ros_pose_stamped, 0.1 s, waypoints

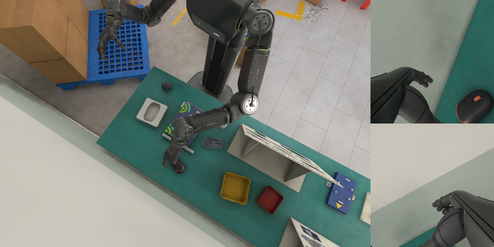R 510 -227 1133, 36 86 -36, 92 -38 3, 81, tips 13 -10 103, 18 89 104, 3 90 105, -11 90 102, -24 88 86. L 669 256 925, 7 33 -94, -99 15 -2, 81, tips 12 11 103, 20 -89 104, 5 -89 105, -8 -34 55, -18 -33 50. Base. Camera 705 363 1776, -22 -20 -95, -65 76 -1
right_pose: {position: {x: 0.5104, y: -0.2274, z: 1.1327}, orientation: {x: -0.682, y: -0.466, z: -0.475, w: 0.305}}
right_gripper: {position: 0.0806}
right_thumb: {thumb_x: 0.0125, thumb_y: -0.0103, thumb_z: 0.1033}
right_index: {index_x: 0.0178, index_y: 0.0890, index_z: 0.1043}
right_middle: {middle_x: 0.0033, middle_y: 0.0896, middle_z: 0.1053}
right_ring: {ring_x: -0.0106, ring_y: 0.0899, ring_z: 0.1022}
right_little: {little_x: -0.0237, little_y: 0.0878, little_z: 0.0858}
left_pose: {position: {x: 0.6692, y: 0.2561, z: 0.9253}, orientation: {x: -0.643, y: 0.746, z: 0.102, w: 0.137}}
left_gripper: {position: 0.0806}
left_thumb: {thumb_x: 0.0124, thumb_y: 0.0106, thumb_z: 0.1031}
left_index: {index_x: 0.0200, index_y: -0.0888, index_z: 0.1043}
left_middle: {middle_x: 0.0052, middle_y: -0.0893, middle_z: 0.1055}
left_ring: {ring_x: -0.0083, ring_y: -0.0337, ring_z: 0.0555}
left_little: {little_x: -0.0179, little_y: -0.0327, little_z: 0.0501}
base: {forward: 0.0000, left: 0.0000, turn_left: 0.000}

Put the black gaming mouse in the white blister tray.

right_pose: {position: {x: 0.5096, y: -0.2273, z: 1.1331}, orientation: {x: -0.681, y: -0.466, z: -0.475, w: 0.305}}
left_pose: {position: {x: 0.6730, y: 0.2649, z: 0.8790}, orientation: {x: -0.606, y: 0.761, z: 0.144, w: 0.184}}
left_thumb: {thumb_x: 0.0125, thumb_y: 0.0099, thumb_z: 0.1031}
left_index: {index_x: 0.0194, index_y: -0.0886, index_z: 0.1042}
left_middle: {middle_x: 0.0053, middle_y: -0.0892, middle_z: 0.1053}
left_ring: {ring_x: -0.0083, ring_y: -0.0338, ring_z: 0.0549}
left_little: {little_x: -0.0175, little_y: -0.0328, little_z: 0.0494}
base: {forward: 0.0003, left: 0.0004, turn_left: -0.001}
